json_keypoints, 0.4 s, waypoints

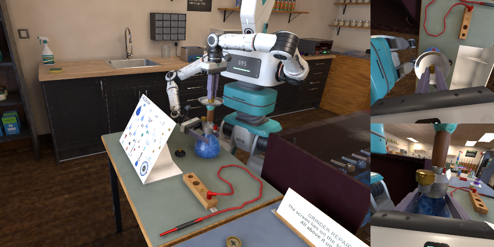R 346 8 101, -8 99 -14, 100 8 0, 86. L 348 -14 318, 0 0 -100, 100 1 0, 17. Base. Camera 1220 719 687, -63 -66 -42, -73 68 3
{"right": {"points": [355.8, -110.4, 118.0, 293.4, 3.6, 100.9, 398.8, 12.2, 100.4]}, "left": {"points": [348.5, -14.1, 438.2, 366.9, -13.8, 318.2, 330.0, -14.0, 318.2]}, "base": [0.0, 0.0, 0.000]}

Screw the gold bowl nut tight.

{"right": {"points": [356.8, -111.0, 115.6, 297.1, 3.3, 98.0, 397.8, 11.2, 97.6]}, "left": {"points": [349.5, -14.9, 438.2, 354.9, -22.5, 318.1, 341.9, -7.3, 318.2]}, "base": [0.1, -0.1, 0.000]}
